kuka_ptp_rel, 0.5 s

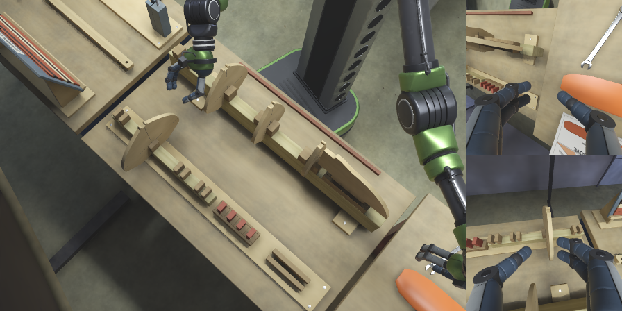R joints -28 8 105 28 -66 88, 592 67 275, 70 9 -71, 19 -98 7, 39, tips 0 -29 145, 12 27 146, -12 28 146. L joints 71 51 44 -11 -85 -141, 300 816 262, 11 -41 -91, -32 85 -42, 41, tips 0 29 146, 12 -29 147, -12 -29 147. Torso joints 725. Base. Camera 783 665 1424, -18 -29 -94, -84 54 -1

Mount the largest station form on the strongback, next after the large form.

R: PTP_REL {A1 4.17, A2 10.16, A3 -16.70, A4 4.47, A5 0.41, A6 -5.23}
R: GRIP(39.0)
L: PTP_REL {A1 0.11, A2 -0.18, A3 0.44, A4 0.09, A5 -0.20, A6 -0.15}
L: GRIP(40.8)
